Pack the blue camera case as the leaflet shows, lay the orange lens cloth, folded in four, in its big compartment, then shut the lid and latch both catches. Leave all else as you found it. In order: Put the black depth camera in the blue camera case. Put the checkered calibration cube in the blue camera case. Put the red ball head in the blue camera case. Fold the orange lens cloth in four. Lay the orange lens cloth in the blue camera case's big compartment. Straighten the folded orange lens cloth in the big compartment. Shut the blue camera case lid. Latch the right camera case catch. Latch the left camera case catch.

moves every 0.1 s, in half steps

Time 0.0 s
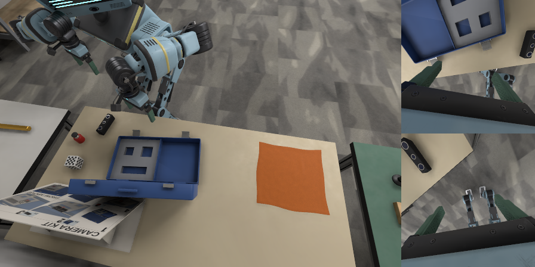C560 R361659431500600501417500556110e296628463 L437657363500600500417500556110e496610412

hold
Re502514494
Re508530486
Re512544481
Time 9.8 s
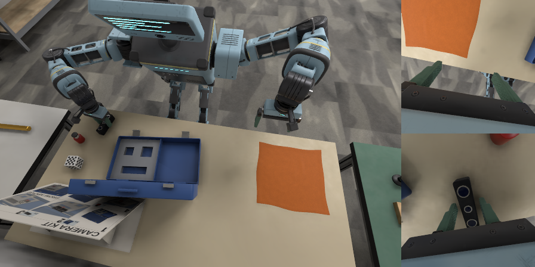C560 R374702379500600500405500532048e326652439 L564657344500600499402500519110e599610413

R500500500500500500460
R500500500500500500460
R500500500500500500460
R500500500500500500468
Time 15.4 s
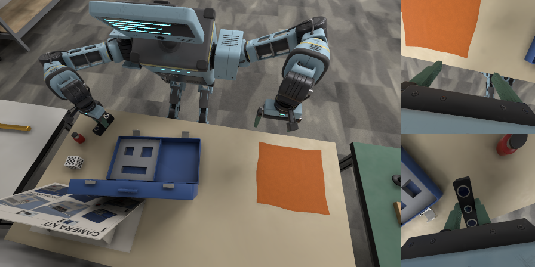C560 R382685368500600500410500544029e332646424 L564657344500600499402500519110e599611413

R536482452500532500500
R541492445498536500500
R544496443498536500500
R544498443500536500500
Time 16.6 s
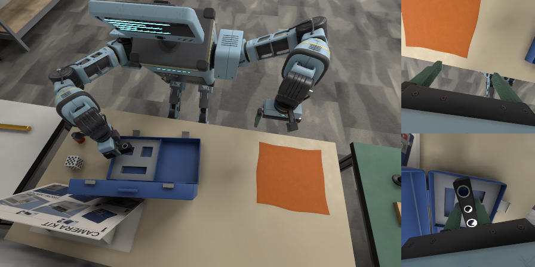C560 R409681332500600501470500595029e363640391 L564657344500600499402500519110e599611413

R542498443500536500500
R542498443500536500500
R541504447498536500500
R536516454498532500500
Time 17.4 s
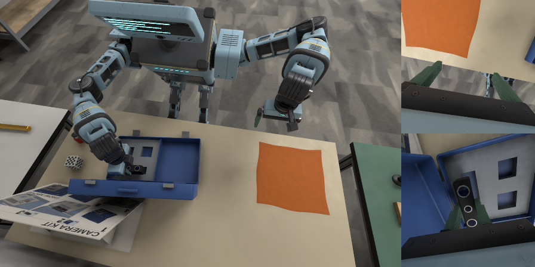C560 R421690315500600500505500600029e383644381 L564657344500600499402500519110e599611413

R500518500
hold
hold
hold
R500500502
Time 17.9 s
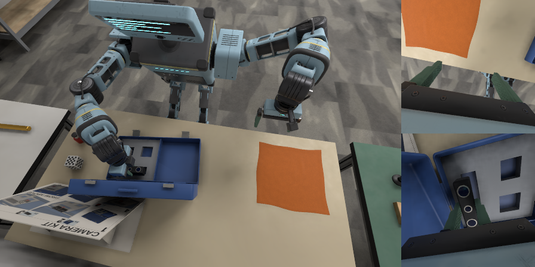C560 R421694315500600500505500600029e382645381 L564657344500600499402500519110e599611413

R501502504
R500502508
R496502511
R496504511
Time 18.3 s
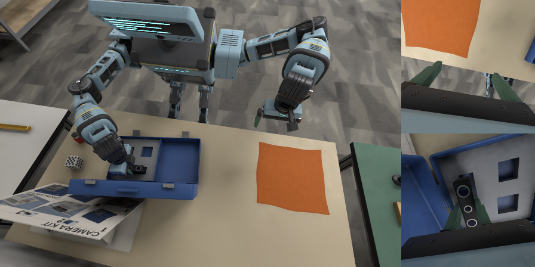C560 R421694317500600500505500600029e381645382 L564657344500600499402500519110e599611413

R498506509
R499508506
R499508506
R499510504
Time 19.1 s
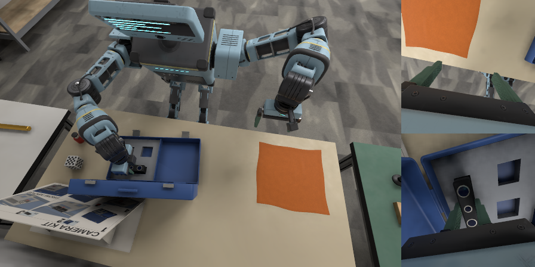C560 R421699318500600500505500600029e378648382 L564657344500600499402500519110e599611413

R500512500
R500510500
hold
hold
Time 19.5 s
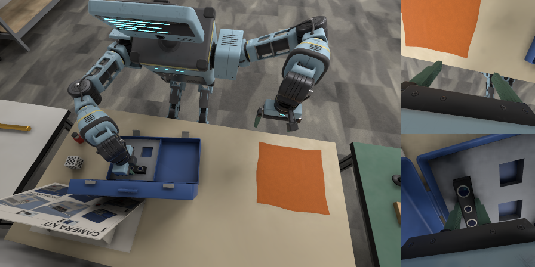C560 R421700318500600500505500600029e378649382 L564657344500600499402500519110e599611413

hold
R502498500500500500514
hold
R500500500
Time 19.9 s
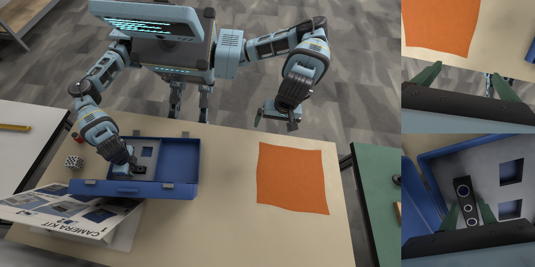C560 R421700318500600500505500600043e378649382 L564657344500600499402500519110e599611413

hold
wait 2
R500482500
R496462501500500500503
R478448502
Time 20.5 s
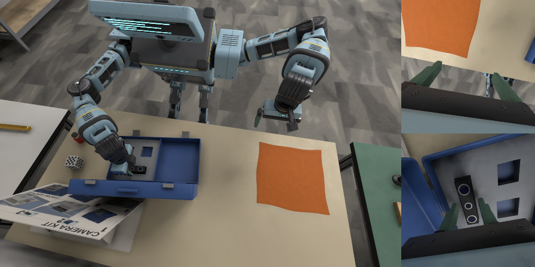C560 R420696318500600500505500600044e378647382 L564657344500600499402500519110e599611413

R454448505500500500508
R425466504
R403490506502500500506
R394502508
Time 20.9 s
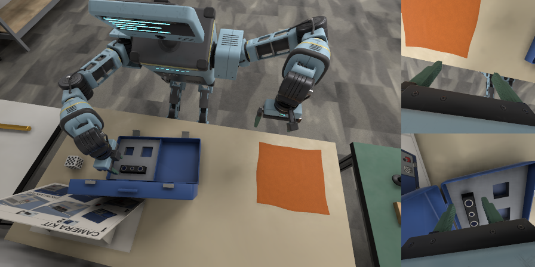C560 R406689320500600500505500600058e369644387 L565657344500600499402500519110e599611413

R396502508500500500505
R396500508
R396500508500500502506
R396502508
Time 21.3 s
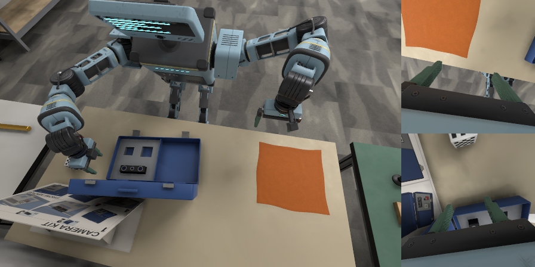C560 R383689322500600500505500600069e358644393 L564657344500600499402500519110e599611413

R396502508500498500506
R394502508
R398500507500500502503
R418500505
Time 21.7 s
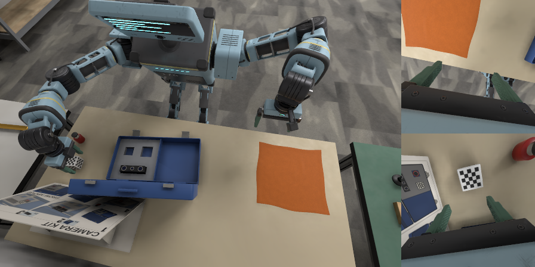C560 R360690324500600500504500600078e351645399 L564657344500600499402500519110e599611413

R442500503
R470500502
hold
R500500500
hold
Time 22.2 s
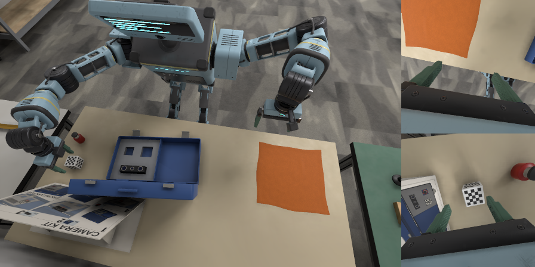C560 R353690324500600500504500600078e350645400 L564657344500600499402500519110e599611413

R500502502
R496510511e488500510
R494522520500500500493e478504523
R494536520
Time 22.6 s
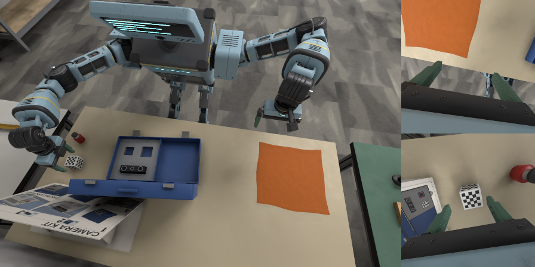C560 R352691326500600500504500600078e347646403 L565657344500600500402500519110e599611413

R496544513500502498493
R497544507
R500532500
R500516500
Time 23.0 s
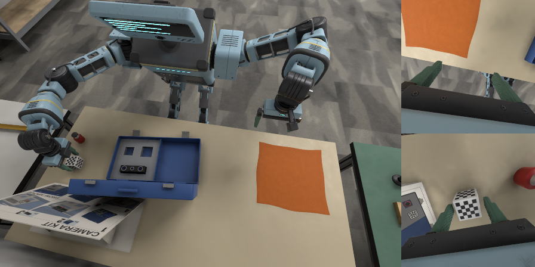C560 R351701328500600500505500600066e345649405 L564657344500600499402500519110e599611413

hold
hold
R500500500500500500460
R500500500500500500460
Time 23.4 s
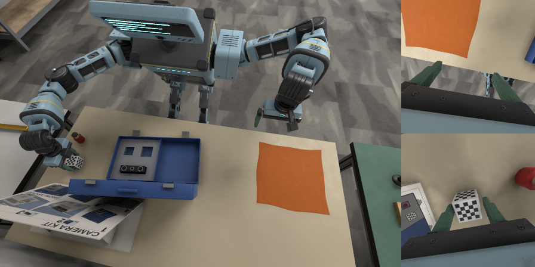C560 R351701328500600500505500600055e345650405 L564657344500600499402500519110e599611413

R500500500500500500460
R500500500500500500460
R500500500500500500490
R500500500500500500490
R500500500500500500490
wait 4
R500480500
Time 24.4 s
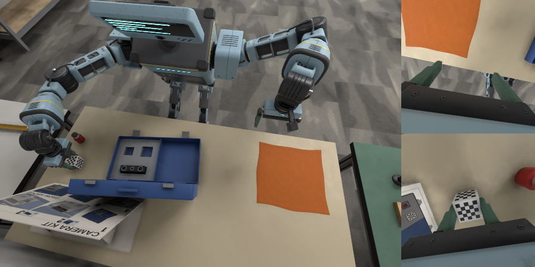C560 R351701328500600500505500600047e345650405 L564657344500600499402500519110e599611413

R500456500
R506428499
R517416503
R549430509
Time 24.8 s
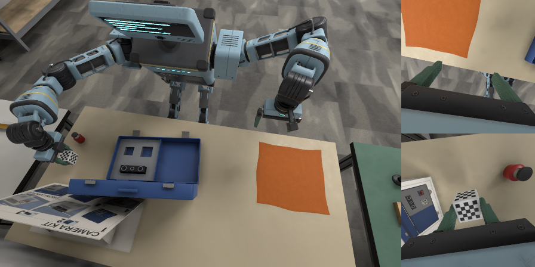C560 R354686329501600500505500600047e346644404 L564657344500600499402500519110e599611413

R580458513
R599480516
R603492517
R605498519e515490485
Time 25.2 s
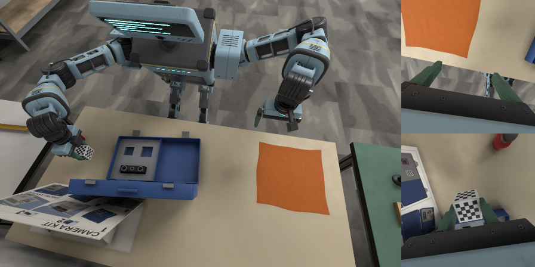C560 R375682332500600500505500600047e348642403 L564657344500600499402500519110e599611413

R607498518
R605496517
R605496517
R605498517
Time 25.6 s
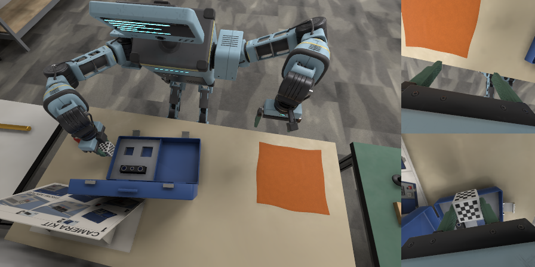C560 R398681335500600500505500600047e353640398 L564657344500600499402500519110e599611413

R605498519
R605498519
R605500517
R603504515e553492468
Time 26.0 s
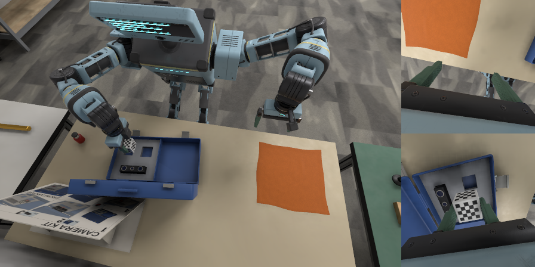C560 R418681338500600500505500600047e364639390 L564657344500600499402500519110e599611413

R594514515e554494471
R561534511
R528554507
R506550501
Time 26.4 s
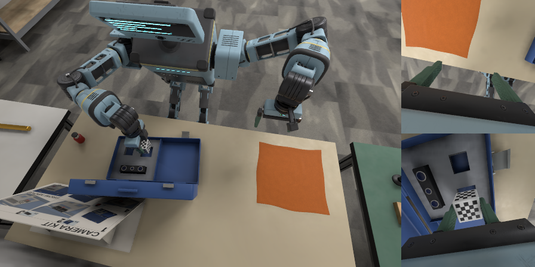C560 R432690341500600500505500600047e371641386 L564657344500600499402500519110e599611413

R500536500
R500518500
hold
R498500500
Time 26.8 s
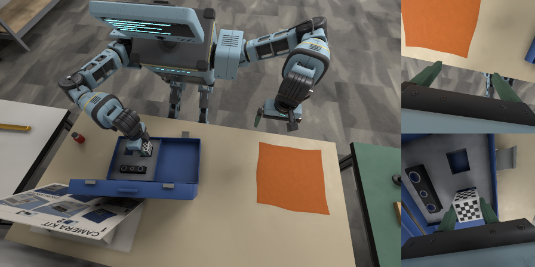C560 R432693340500600500505500600047e371644386 L564657344500600499402500519110e599611413

hold
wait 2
R500502500
R502504498
R502508498
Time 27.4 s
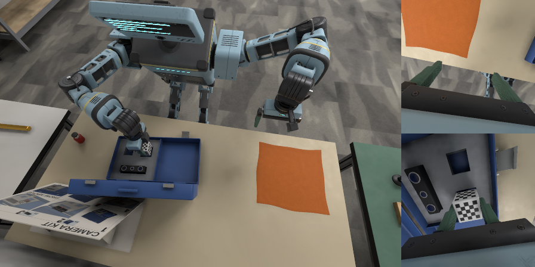C560 R432693340500600500505500600047e371644386 L564657344500600499402500519110e599611413

R500510500
R500510500
R500510500
R500512500500502500500
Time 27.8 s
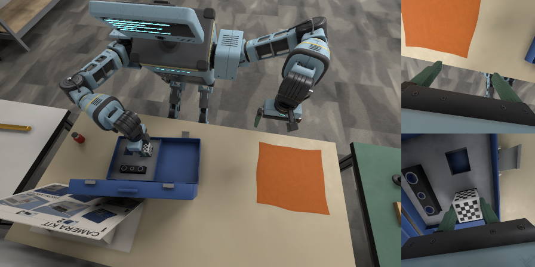C560 R432696340500600500505500600047e371645386 L564657344500600499402500519110e599611413

R500512500
R500510500
R500510500
R500510500
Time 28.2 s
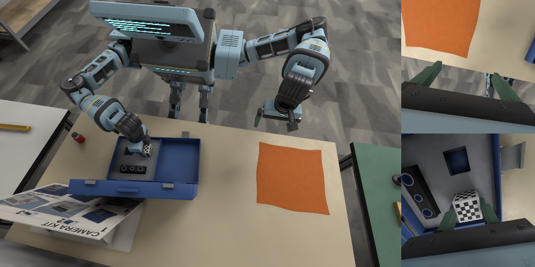C560 R432698340500600500506500600047e371646386 L564657344500600499402500519110e599611413

R500510500
R500508500
hold
hold
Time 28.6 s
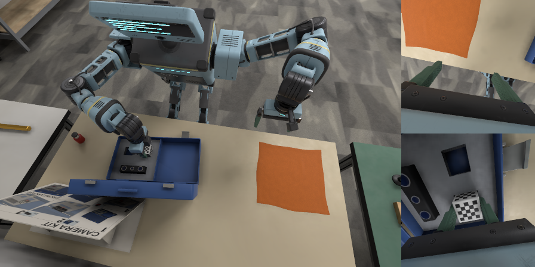C560 R432700340500600500506500600047e370647385 L564657344500600499402500519110e599611413

R500500500500500500513
hold
hold
hold
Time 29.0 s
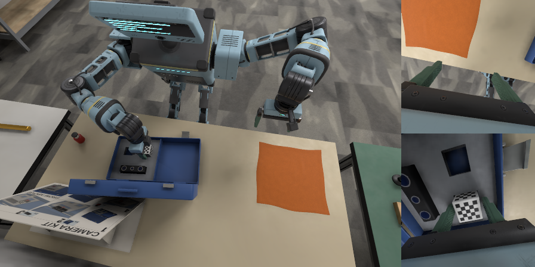C560 R432700340500600500506500600060e370647385 L564657344500600499402500519110e599611413

hold
hold
R500482500
R498462500
R480448504
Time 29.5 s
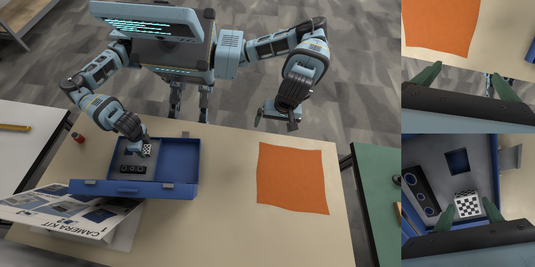C560 R432695340500600500506500600060e371645386 L565657344500600499402500519110e599611413

R457448508
R430466515
R410490519500500500503
R400502521e425498553
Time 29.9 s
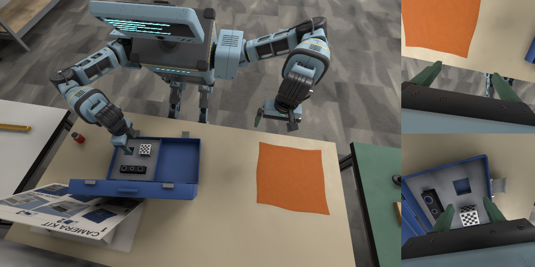C560 R415689344500600500506500600063e360643392 L564657344500600499402500519110e599611413

R398504521
R400502521
R400504521
R400502519
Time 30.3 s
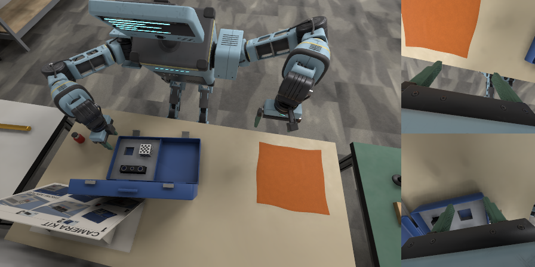C560 R394690349500600500506500600063e345644405 L564657344500600499402500519110e599611413

R400502519500502500503
R402502521
R400502521
R400502521
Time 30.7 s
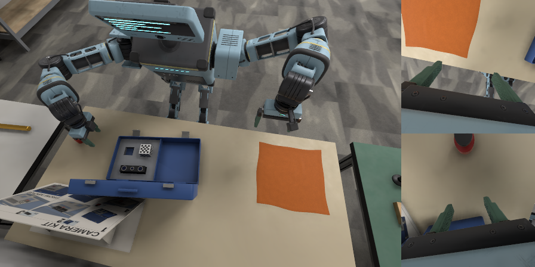C560 R372690354501600500507500600066e335646418 L564657344500600499402500519110e599611413

R400502521e470500555
R400502521
R404502520
R421502515
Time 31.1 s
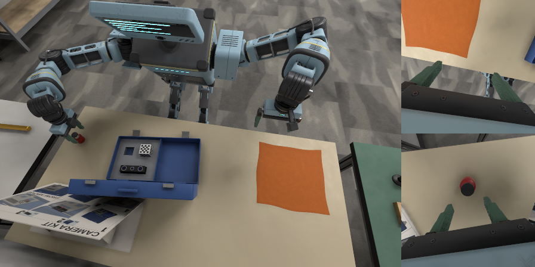C560 R351691358501600500507500600066e329647430 L564657344500600499402500519110e599611413

R443502511
R471500506
hold
hold
hold
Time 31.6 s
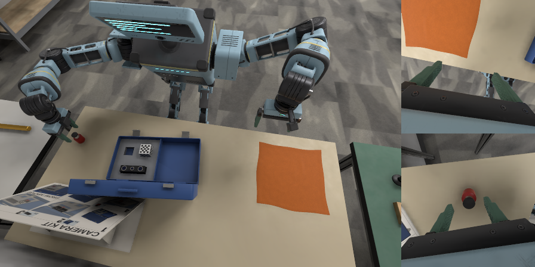C560 R346691359501600500507500600066e328648433 L564657344500600499402500519110e599611413

hold
R500512500
R500526500500500500493
R500538502
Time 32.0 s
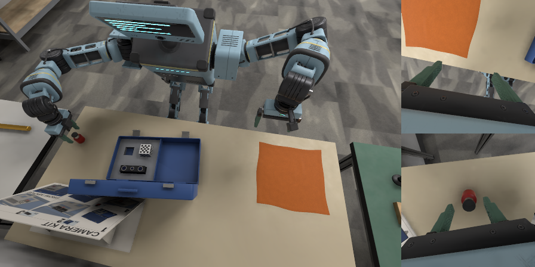C560 R346694359501600500507500600059e328649433 L564657344500600499402500519110e599611413

R500544502500500500492
R500542502
R498530500
R498516500
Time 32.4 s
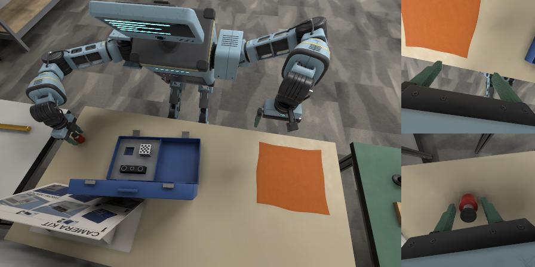C560 R346702360500600500507500600056e328651434 L564657344500600499402500519110e599611413

hold
hold
R500500500500500502460
R500500500500500500460
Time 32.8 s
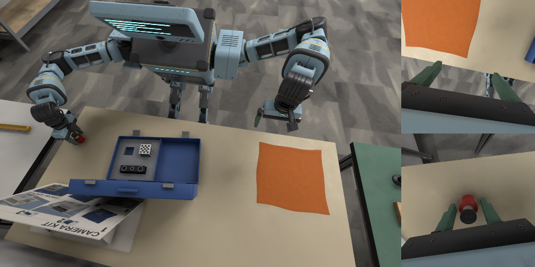C560 R346702360500600500507500600045e328652434 L564657344500600499402500519110e599611413

R502500500500500500460
R500500500500500500462
hold
hold
R500480500
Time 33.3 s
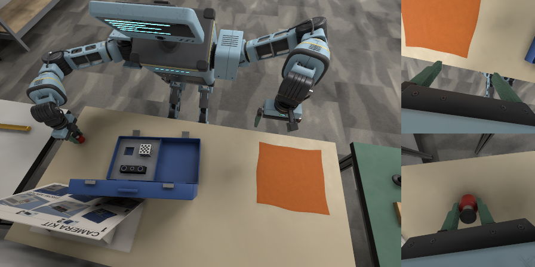C560 R346702360500600500507500600037e328652434 L564657344500600499402500519110e599611413

R500456500e502480498
R504430499e503468493
R516418497e506470489
R545432489
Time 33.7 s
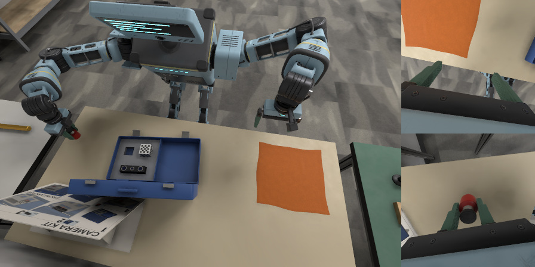C560 R346692360500600500507500600037e328647433 L564657344500600499402500519110e599611413

R573452478
R593478474
R599490473
R601498473
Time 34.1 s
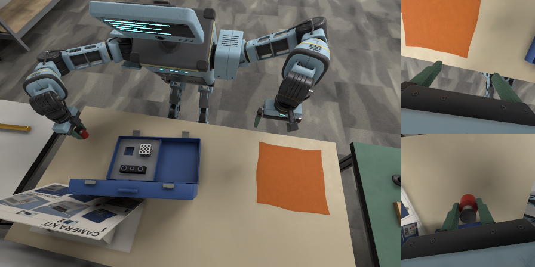C560 R365683354500600500507500600037e333644422 L564657344500600499402500519110e599611413

R601496473e535486440
R601496473e542486441
R601496473e546488440
R601498473500498500500e552492439
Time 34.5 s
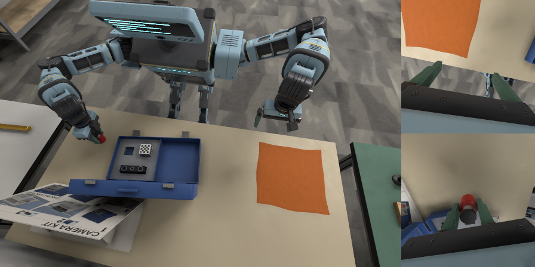C560 R387682348500600500507500600037e342641409 L564657344500600499402500519110e599611413

R601498473e554492443
R597506475e557494446
R587516477
R556536485
